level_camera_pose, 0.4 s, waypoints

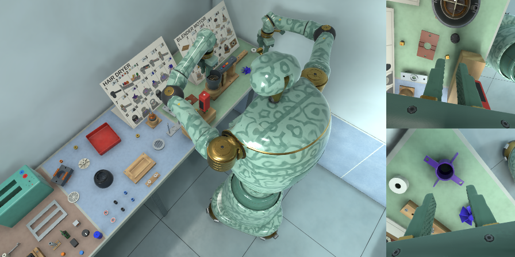R 363 1133 1173, 0 100 -1, 32 -1 -95, 44. L 23 989 894, -1 100 1, 75 1 -66, 18. Base. Camera 2029, -3 86 50, 100 4 0
R591783543500600499532499405044 L506747474499600501575501434018 B500500500

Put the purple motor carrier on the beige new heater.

R591792544500600499532499405044 L489743448500600500575500434018
